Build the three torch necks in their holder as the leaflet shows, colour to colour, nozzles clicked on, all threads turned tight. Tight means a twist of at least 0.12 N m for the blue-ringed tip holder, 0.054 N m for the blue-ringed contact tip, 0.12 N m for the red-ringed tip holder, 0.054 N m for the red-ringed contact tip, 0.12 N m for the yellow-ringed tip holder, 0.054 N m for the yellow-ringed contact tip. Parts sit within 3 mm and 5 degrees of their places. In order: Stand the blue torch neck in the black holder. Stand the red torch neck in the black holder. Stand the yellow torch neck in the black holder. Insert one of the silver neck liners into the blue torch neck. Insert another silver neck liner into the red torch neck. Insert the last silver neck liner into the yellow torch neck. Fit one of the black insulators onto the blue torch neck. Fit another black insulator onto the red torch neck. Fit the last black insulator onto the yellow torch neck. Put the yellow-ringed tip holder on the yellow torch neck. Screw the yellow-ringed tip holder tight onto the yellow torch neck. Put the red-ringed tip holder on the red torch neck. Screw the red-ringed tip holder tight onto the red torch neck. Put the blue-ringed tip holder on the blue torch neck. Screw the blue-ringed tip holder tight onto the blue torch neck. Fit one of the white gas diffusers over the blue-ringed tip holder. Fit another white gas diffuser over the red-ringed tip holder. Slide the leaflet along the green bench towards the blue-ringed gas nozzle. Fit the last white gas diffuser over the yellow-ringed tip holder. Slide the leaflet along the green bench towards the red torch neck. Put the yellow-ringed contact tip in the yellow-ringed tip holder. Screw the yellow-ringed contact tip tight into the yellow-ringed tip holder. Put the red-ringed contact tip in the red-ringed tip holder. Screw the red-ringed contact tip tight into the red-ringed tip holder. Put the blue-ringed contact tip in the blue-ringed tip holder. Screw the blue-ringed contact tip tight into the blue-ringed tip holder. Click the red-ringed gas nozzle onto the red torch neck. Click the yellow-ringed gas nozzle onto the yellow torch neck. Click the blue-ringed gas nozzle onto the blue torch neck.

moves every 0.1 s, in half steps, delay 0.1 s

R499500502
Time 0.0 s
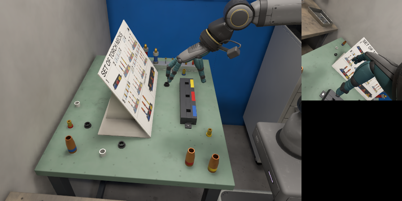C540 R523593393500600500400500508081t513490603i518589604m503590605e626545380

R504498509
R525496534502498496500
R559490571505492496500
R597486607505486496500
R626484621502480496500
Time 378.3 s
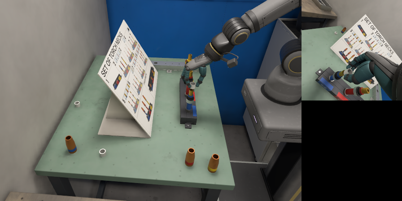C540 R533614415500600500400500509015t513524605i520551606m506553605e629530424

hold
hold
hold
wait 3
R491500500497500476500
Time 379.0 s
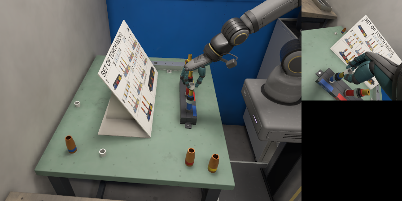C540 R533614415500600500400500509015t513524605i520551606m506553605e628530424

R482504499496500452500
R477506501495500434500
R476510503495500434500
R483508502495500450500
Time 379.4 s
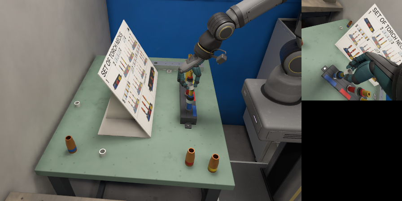C540 R530614415534594497406534508015t513524604i520551606m506553605e613531429

R489508503496500470500
R496506503498500487500
R499506502
R502504501
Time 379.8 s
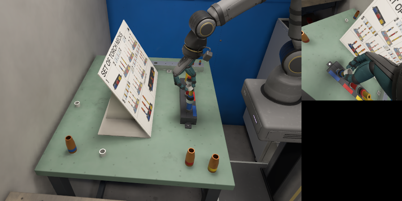C540 R530615415542591496410542508015t513524604i520551606m506553605e606533432

R504502500
R507500499
R509500500
R509500500501500510500
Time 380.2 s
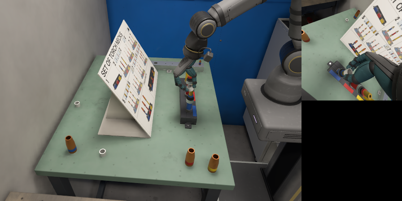C540 R531616415542591496410542508015t513524604i520551606m506553605e606532432

R509500500503500520500
R511498501502500533500t502507498m499497499
R513498500504500543500
R513500500504500548500
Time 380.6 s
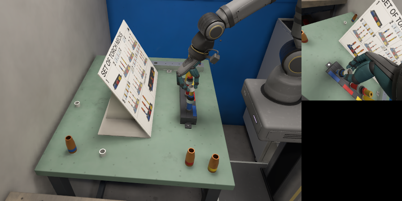C540 R532616415524597498403524508014t514525604i520551606m505553605e615531429

R512504500504500548500
R506508501503500540500
R504510502502500530500
R500514500
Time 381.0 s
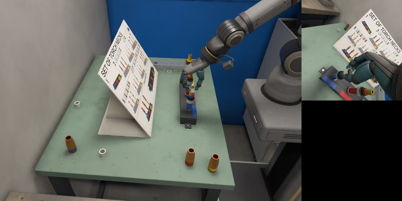C540 R533617415502600500400502509014t514525604i520551606m505553605e625530425

R498516499
R497518501
R499518502t500506499
R499514502
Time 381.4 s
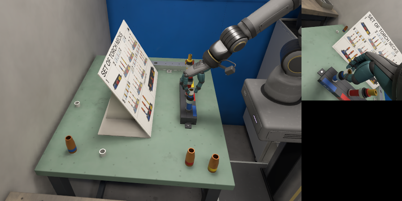C540 R533620414501600500400501509015t514525604i520551606m505553605e624530425

hold
hold
hold
hold
Rt500503499i499498499m500498499
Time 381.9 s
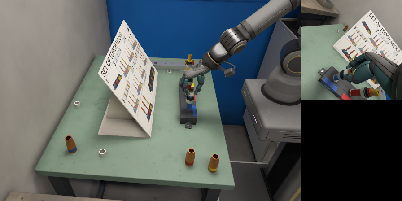C540 R533621414501600500400501509015t513525605i520551606m505553605e623530425

Rt500500499i500499500m500499500
Rt500499500i500501500m500501500
R499500502t500499500i500502500m500502500
Rt500498500i500503500m500503500
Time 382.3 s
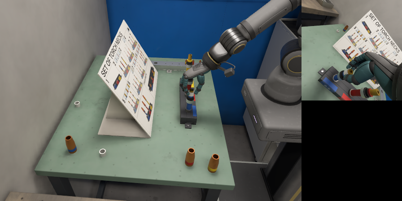C540 R533621414501600500400501509018t513523604i520552606m505554605e623530425

Rt500497500i500503500m500503500
Rt500494500i500509500m500507500
Rt500496500m500505500
hold
